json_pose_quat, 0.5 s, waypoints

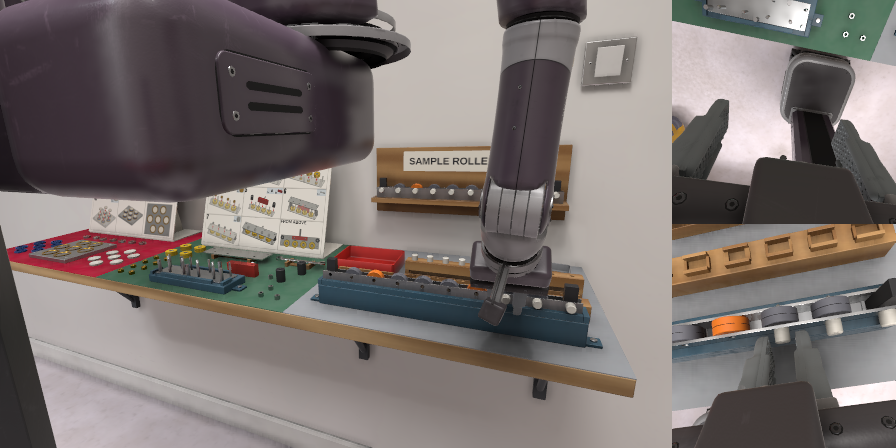R 392 -329 64, 61 0 -79, 0 -100 0, 22. L 332 253 310, 0 0 -100, 0 -100 0, 94. Base. Camera -197 -317 326, 88 40 -24, 41 -91 -4
{"right": {"position": [0.392, -0.329, 0.064], "rotation": [0.001, 0.946, -0.001, 0.324], "gripper": 0.022}, "left": {"position": [0.332, 0.253, 0.310], "rotation": [0.000, 1.000, 0.000, -0.001], "gripper": 0.094}, "base": [0.000, 0.000, 0.000]}

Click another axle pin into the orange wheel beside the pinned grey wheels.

{"right": {"position": [0.397, -0.338, 0.092], "rotation": [0.060, 0.913, 0.229, 0.333]}, "left": {"position": [0.331, 0.253, 0.310], "rotation": [0.000, 1.000, 0.000, 0.000]}, "base": [0.000, 0.000, 0.001]}
